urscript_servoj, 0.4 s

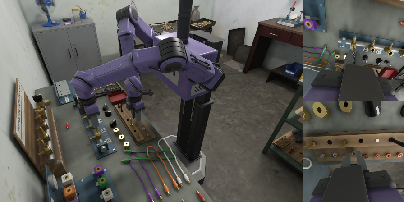R joints 138 -12 47 107 -24 -47 77, 358 59 887, 0 0 -100, 15 -99 0, 22. L joints 130 9 36 77 -13 -78 58, 574 103 986, -1 -1 -100, 1 -100 1, 11. Torso joints 726. Base. Camera 629 733 1548, -38 -70 -61, -88 48 -1
servoj([2.4001, -0.2177, 0.8232, 1.8608, -0.4136, -0.8289, 1.3380]) # right
rq_move(194) # right
servoj([2.2636, 0.1536, 0.6293, 1.3367, -0.2226, -1.3691, 1.0071]) # left
rq_move(225) # left
set_torso([0.726])
set_base([0.000, 0.000, 0.0000])

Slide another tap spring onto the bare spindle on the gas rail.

servoj([2.3596, -0.2544, 0.7897, 1.8516, -0.4520, -0.7669, 1.3144]) # right
servoj([2.2529, 0.1514, 0.6213, 1.3467, -0.2364, -1.3413, 1.0007]) # left
rq_move(254) # left
set_base([0.000, 0.000, 0.0001])
